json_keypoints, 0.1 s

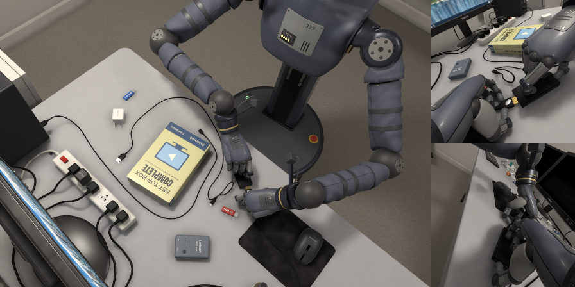R 487 74 6, 10 17 -98, 48 85 20, 34, tips 15 13 109, 15 80 110, 7 43 74, -10 40 66, -22 39 59. L 548 149 -2, -20 -28 -94, -76 64 -3, 6, tips 18 -32 107, 19 -60 108, 6 -45 63, -10 -43 56, -22 -41 51. Base. Camera 955 233 1028, -42 -23 -88, -59 80 7
{"right": {"points": [475.5, 53.2, 123.7, 474.4, 50.7, 0.8, 500.3, 96.7, 11.4], "thumb": [15.4, 13.1, 109.3], "index": [15.2, 80.4, 110.1], "middle": [6.5, 43.4, 74.2], "ring": [-9.7, 39.8, 66.2], "little": [-21.6, 39.2, 59.5]}, "left": {"points": [571.5, 183.2, 110.5, 537.8, 157.5, -2.5, 557.5, 140.9, -1.7], "thumb": [18.4, -31.8, 106.7], "index": [18.9, -60.2, 108.4], "middle": [6.3, -45.1, 63.2], "ring": [-9.8, -43.0, 55.9], "little": [-21.7, -41.3, 50.9]}, "base": [0.0, 0.0, 0.000]}

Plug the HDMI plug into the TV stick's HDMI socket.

{"right": {"points": [476.6, 54.8, 114.3, 473.6, 49.3, -8.5, 499.7, 95.9, 0.7], "thumb": [13.9, 13.1, 109.3], "index": [15.2, 81.2, 112.6], "middle": [6.5, 43.4, 74.3], "ring": [-9.7, 40.0, 66.1], "little": [-21.1, 39.3, 60.0]}, "left": {"points": [572.9, 182.4, 111.3, 541.2, 154.8, -1.6, 556.5, 141.9, -0.9], "thumb": [19.0, -39.0, 103.1], "index": [20.2, -50.7, 103.7], "middle": [6.3, -44.4, 63.2], "ring": [-9.9, -43.3, 55.8], "little": [-21.3, -41.0, 51.4]}}
